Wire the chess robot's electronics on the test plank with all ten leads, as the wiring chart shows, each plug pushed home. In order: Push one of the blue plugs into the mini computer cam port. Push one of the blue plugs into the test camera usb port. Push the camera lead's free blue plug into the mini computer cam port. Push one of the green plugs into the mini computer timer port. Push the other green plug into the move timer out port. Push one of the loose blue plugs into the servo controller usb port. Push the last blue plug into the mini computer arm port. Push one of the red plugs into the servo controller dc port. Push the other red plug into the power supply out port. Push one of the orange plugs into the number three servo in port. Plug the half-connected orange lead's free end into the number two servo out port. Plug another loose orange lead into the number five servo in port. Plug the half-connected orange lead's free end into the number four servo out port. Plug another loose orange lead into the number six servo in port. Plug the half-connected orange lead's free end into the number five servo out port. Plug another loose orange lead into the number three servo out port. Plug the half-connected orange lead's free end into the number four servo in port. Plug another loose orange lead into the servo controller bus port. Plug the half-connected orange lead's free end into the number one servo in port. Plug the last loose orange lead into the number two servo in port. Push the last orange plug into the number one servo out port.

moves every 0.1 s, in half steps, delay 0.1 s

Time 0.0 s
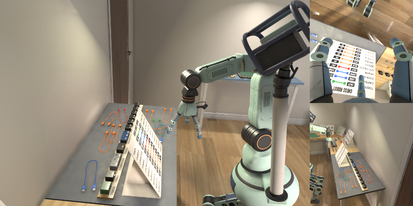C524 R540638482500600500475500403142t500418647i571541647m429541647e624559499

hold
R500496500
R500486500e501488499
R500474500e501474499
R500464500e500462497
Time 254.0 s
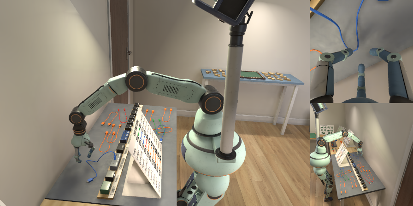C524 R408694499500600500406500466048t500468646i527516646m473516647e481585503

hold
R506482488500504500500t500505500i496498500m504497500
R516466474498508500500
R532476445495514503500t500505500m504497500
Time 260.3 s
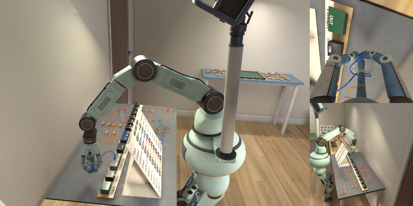C524 R431688470510599490409514540014t500484646i512507645m487508646e488570491

R530482503509542453500
R528484504513540452500
R528482506515538451500
R530482505520536452500
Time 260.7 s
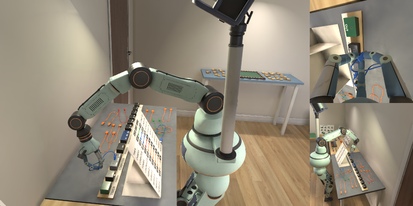C524 R438684471541591490435537567014t500484645i512507645m486508646e484580491

R531486503522536452500
R536496504526534453500
R538508505527530457500
R528530504518520473500
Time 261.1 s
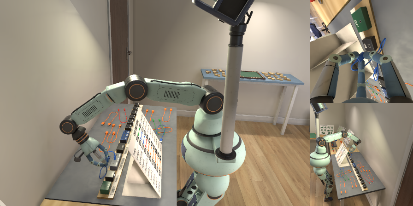C524 R447682472567574492468539586014t500484645i512507645m486508646e480595491

R511546502507508488500t500507497i493495496m510494495
R502534500t500504499i496497498m507496497
hold
Rt500505498
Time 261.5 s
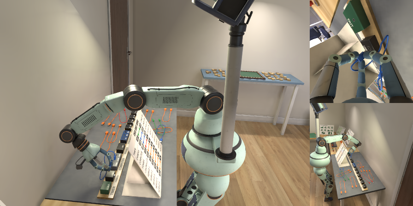C524 R448688472571570492473538589015t500484646i512507645m487509646e479604491

hold
R500502500
R502508500502494501500
R505514497507490503500
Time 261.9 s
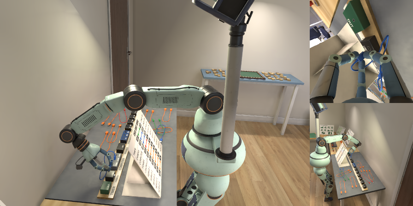C524 R448689472570571493471537588015t500484646i513507645m487509646e479604490

R503514497
R501508498
hold
hold
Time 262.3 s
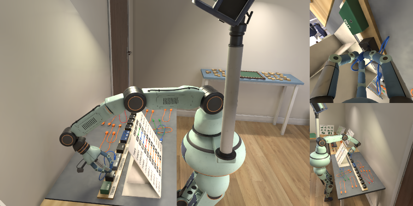C524 R449691471570571497469535588015t500484646i513507645m487509646e479605489

R498504500
R498506499
hold
R500504500
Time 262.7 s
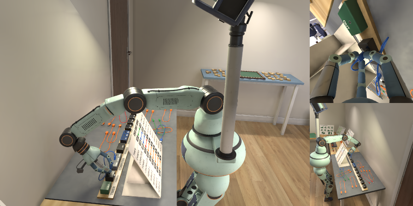C524 R448692471570571497469535588014t500484646i512507645m487509646e479606489

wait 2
Rt500506498i494497497m508494496
Rt500507497i493496496m509494495
Rt500508497i492495496m510493495
R498500500500500502500
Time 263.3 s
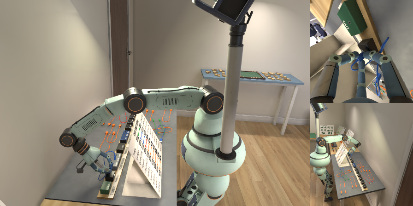C524 R448692471570571497469535588014t500484646i512507645m487508646e479606489

R496500499501500504500
R494502499499500506500i491495495
R492502502500500508500
R494500501500500510500
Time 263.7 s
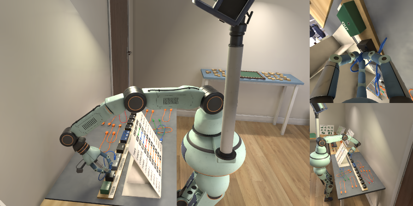C524 R447692471567574497467533588011t500485646i509505644m489509646e479604489

R496500501502500510500
hold
Rt500507497m509493495
hold
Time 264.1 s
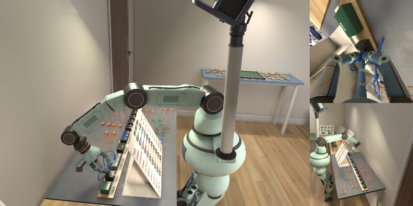C524 R446692472564577498466531589009t500486646i509505644m489508645e480600489

hold
hold
hold
hold
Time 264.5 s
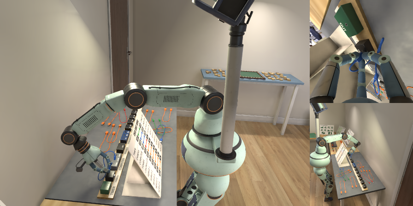C524 R446692472564577498466531589009t500486646i509505644m490508645e480600489

hold
hold
hold
hold
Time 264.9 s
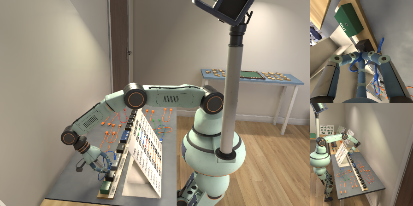C524 R446692472564577498466531589009t500486646i509505644m490508645e480600489

hold
hold
hold
hold
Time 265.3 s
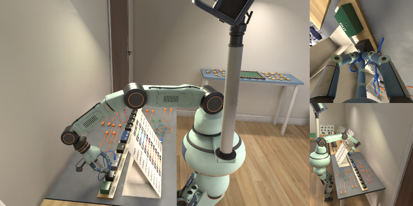C524 R446692472564577498466531589009t500486646i509505644m490508645e480600489

hold
hold
hold
hold
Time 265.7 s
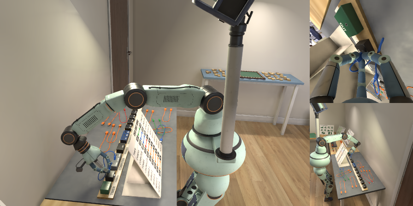C524 R446692472564577498466531589009t500486646i509505644m490508645e480600489

hold
hold
hold
hold
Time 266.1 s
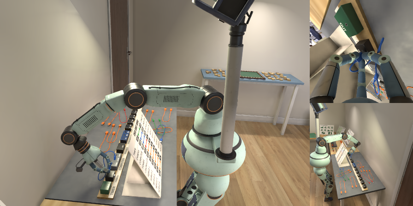C524 R446692472564577498466531589009t500486646i509505644m490508645e480600489

hold
hold
hold
hold
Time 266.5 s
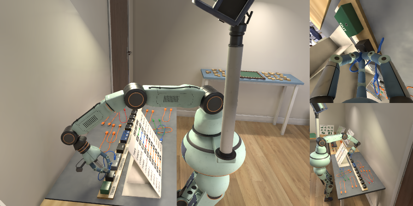C524 R446692472564577498466531589009t500486646i509505644m490508645e480600489

hold
hold
hold
hold
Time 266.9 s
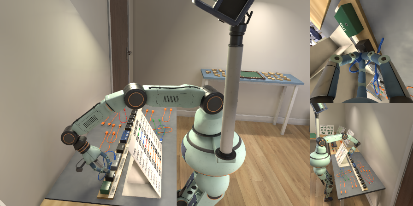C524 R446692472564577498466531589008t500486646i509505644m491508645e480600489

hold
hold
hold
hold
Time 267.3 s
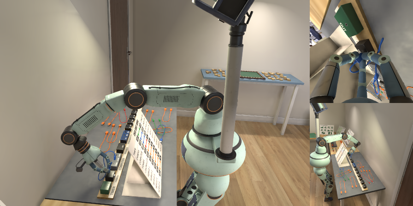C524 R446692472564577498466531589009t500485646i509505644m491510645e480600489

hold
hold
hold
R502498500499500496500t500510495i492496495m509491494
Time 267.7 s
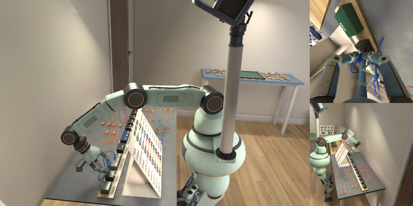C524 R446692472564577498466531589009t500485646i509504644m492509645e480600489

R502498500498500490500t500512495i491495495m510490494
R500500500499500488500t500510495i493496496m508491495
R500502500499500486500
R502502500499500488500i492496496
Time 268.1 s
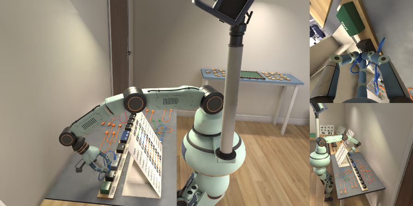C524 R447692471570571497469535588009t500485646i509504644m492510645e479609489

R502504500500500492500t500512495i490495495m510489493
R502502500t500513494i490495494m511488492
Rt500511495i492497495m509489494
Ri492496495
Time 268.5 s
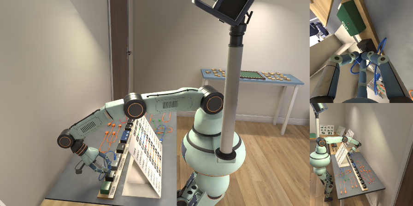C524 R447692471572569497470536588009t500485647i508504645m492510645e479613489

hold
hold
R500500500504510499500
R500502500507520496500
